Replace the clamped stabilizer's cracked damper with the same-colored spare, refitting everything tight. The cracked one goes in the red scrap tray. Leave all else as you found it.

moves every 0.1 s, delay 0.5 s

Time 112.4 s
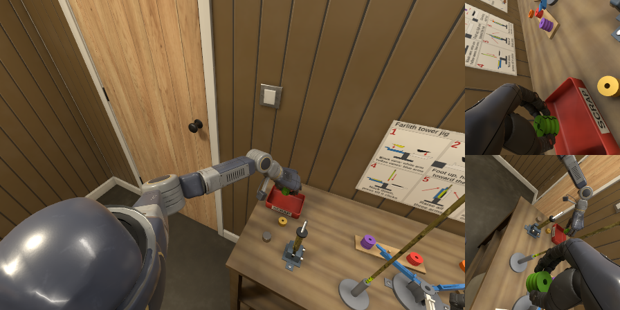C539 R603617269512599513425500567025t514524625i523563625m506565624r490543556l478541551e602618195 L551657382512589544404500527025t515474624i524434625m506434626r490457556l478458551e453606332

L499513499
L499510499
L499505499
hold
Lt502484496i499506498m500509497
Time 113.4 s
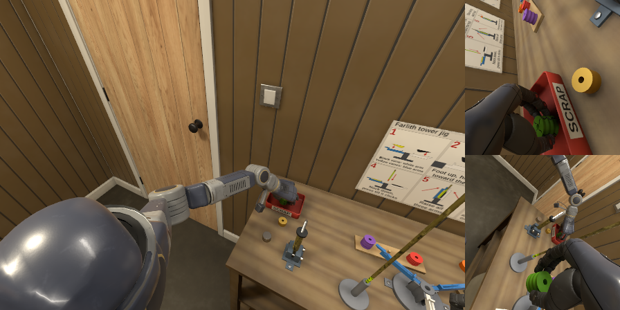C539 R603617269512599513425500567025t514524625i523563625m506565624r490543556l478541551e603618196 L551672382512589544404500527025t514474624i524434625m505434626r490457556l478458551e456612329

hold
hold
hold
hold
Lt501482495m500510496
Lt501491498i500504499m500505498
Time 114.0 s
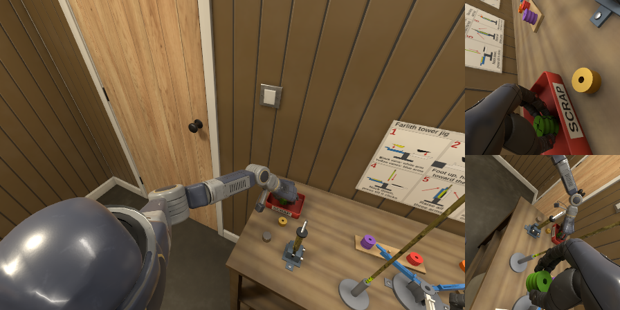C539 R603617269512599513425500567025t515525625i523563625m507565624r490543556l478541551e603618195 L551672382512589544404500527024t515474624i524434625m505434626r490457556l478458551e456612329

Lt500501500i500499500m500499500
Lt500502500i500498500m500498500
Lt500503500i500497500m500497500
Lt500503500i500496500m500497500
Rt501517496 Lt500508500i500492500m500491500r500502502l500501502
Lt500507500i500492500r500501503l500501503
Lt500505500m501494499r500502507l501502506
Ll501502505
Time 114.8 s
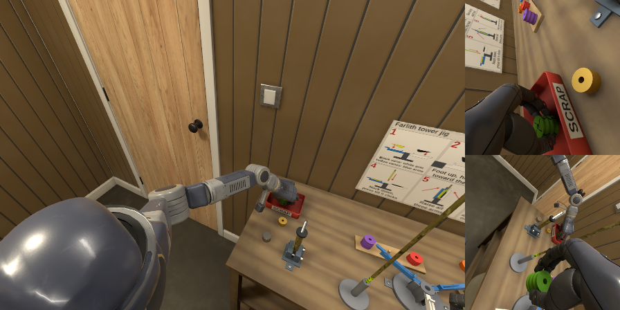C539 R603617269512599513425500567025t515525625i523563625m507565624r490543556l478541551e602618195 L551672382512589544404500527028t515476624i524433625m505432626r490457556l478458551e456612329

Ll500500502
R495499499e501499498 L499495499r500500502l500500502
R487498499e502496493 L500488499r500500502l500500502
R476496501501501500500e505491488 L499477499
R464494503501502500500e505492491 L498466498r500500502l500500502
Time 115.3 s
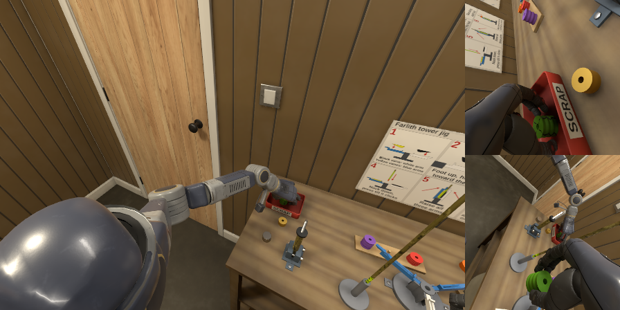C539 R603617269512599513425500567025t515524625i523563625m507565624r490543556l478541551e602618195 L551672382512589544404500527045t515484624i524423625m506423626r490459561l479460555e456612329

R456494506500504500500e503497504 L492460494499499500500r500500502
R453493511500506500500e504499515 L484461488497497500500
R453494518500509500500 L476465482496495500500
R456494524500512500500 L470469477495494501500
R458495528500514501500 L467471474494494501500
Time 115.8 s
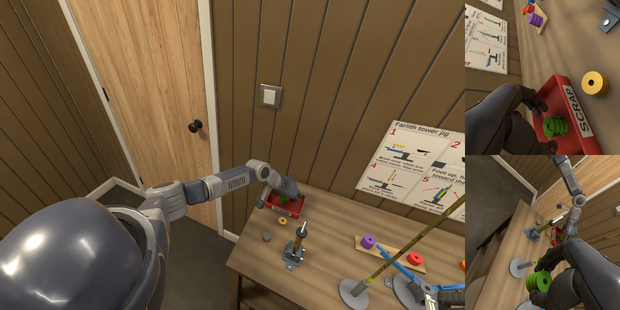C539 R596616269512598513426500567025t515524625i523563625m507565624r490543556l478541551e603616192 L551665382512589544404500527046t515484624i524423625m506423625r490460564l478461558e454610330

R461495531501515501500t502519495i498491497m499491497 L466472472494493501500e468492491
R465496534501515500500t502521494i498489496m499490497 L466473472494493501500e469491490
R469498536501516500500t502524493m499489496 L466473473494493501500e471492488
R475500539500517500500 L467473474494494501500e473492488
R481501540500517500500 L469474475494494501500e476492488
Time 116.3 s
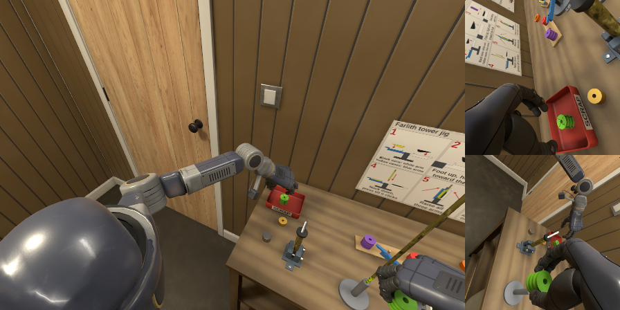C539 R574613277514598511436501577025t515524625i523563625m507565624r490543556l478541551e607614202 L541647374509591540402501520046t515484624i524423625m506423625r490460566l478461559e441604330

R486501542501517501500 L475479479495495501500e481493490
R490503543501518500500 L483485485497497501500
R493504542500518500500 L491491491498498501500
R494503542501517500500
R495505535501514500500
